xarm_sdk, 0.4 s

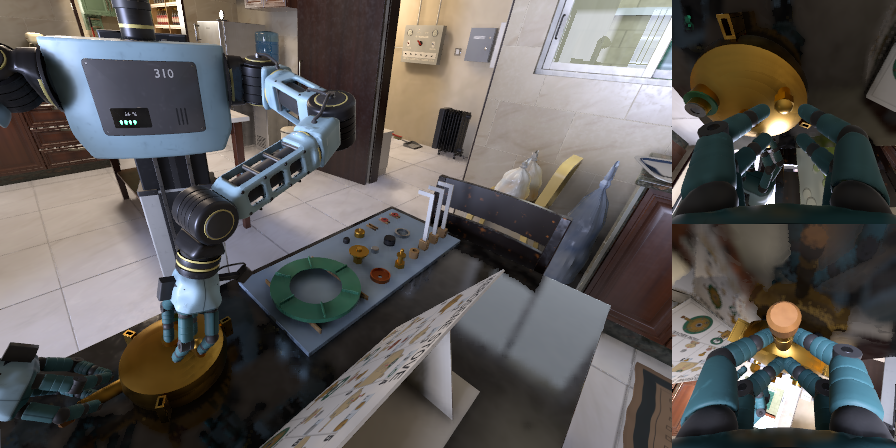R 495 -131 818, -5 78 -63, -88 -33 -34, 15, tips 19 -16 130, 19 15 130, -19 5 131, -19 -5 131. L 503 7 877, 9 -29 -95, 96 29 0, 28, tips 19 22 131, 19 -22 131, -19 -22 131, -19 22 131. Base. Camera 892 78 1302, -78 37 -51, 40 92 5
right.set_servo_cartesian([495.0, -131.3, 818.3, -151.6, 44.5, -48.4])
right.set_gripper_position(110)
right.move_thumb(18.7, -15.8, 130.1)
right.move_index(18.6, 14.9, 130.4)
right.move_middle(-18.6, 5.1, 130.7)
right.move_ring(-18.6, -5.2, 130.8)
left.set_servo_cartesian([503.0, 7.2, 877.0, 179.8, 17.5, 106.6])
left.set_gripper_position(214)
left.move_thumb(19.0, 22.1, 130.7)
left.move_index(18.6, -22.3, 130.8)
left.move_middle(-18.6, -22.3, 131.0)
left.move_ring(-18.6, 22.2, 130.9)
base.move(0.0, 0.0, 0.0)

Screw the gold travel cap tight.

right.set_servo_cartesian([495.2, -131.6, 818.2, -151.7, 44.5, -48.5])
right.set_gripper_position(0)
right.move_thumb(19.3, -2.1, 124.3)
right.move_index(19.6, -7.1, 119.4)
right.move_middle(-18.6, -16.6, 118.5)
right.move_ring(-18.6, 16.6, 118.6)
left.set_servo_cartesian([512.5, 14.2, 866.7, 179.8, 18.1, 152.2])
left.set_gripper_position(176)
left.move_thumb(19.0, 18.1, 130.7)
left.move_index(18.6, -18.3, 130.8)
left.move_middle(-18.6, -17.3, 131.0)
left.move_ring(-18.6, 18.2, 130.9)
base.move(-0.1, -0.1, 0.0)
